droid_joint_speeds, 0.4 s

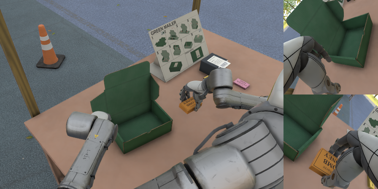R joints 8 26 -46 131 -8 -97 58, 466 -155 144, 1 -1 -100, 99 -11 1, 52, tips 13 17 134, 25 84 135, 7 85 135, -12 84 131. L joints 32 66 -52 120 61 -40 -1, 568 239 172, 10 -4 -99, -54 84 -9, 39, tips 12 -13 134, 16 -89 136, 7 -47 80, -11 -44 71. Torso joints 840. Base. Camera 24 559 938, 54 -51 -67, -69 -73 0

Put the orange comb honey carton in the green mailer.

[0.33, -0.26, -0.26, -0.25, 0.16, 0.09, -0.21, 0.65, 0.000, 0.002, -0.002, 0.000, 0.000, 0.000, 0.000, 0.000, 0.000, 0.000, 0.000, 0.000, 0.00, 0.00, 0.00, 0.00, 0.00, 0.00, 0.00, 0.63, 0.000, 0.000, 0.000, 0.000, 0.000, 0.000, 0.000, 0.000, 0.000, 0.000, 0.000, 0.000, -0.001, 0.000, 0.000, 0.000]
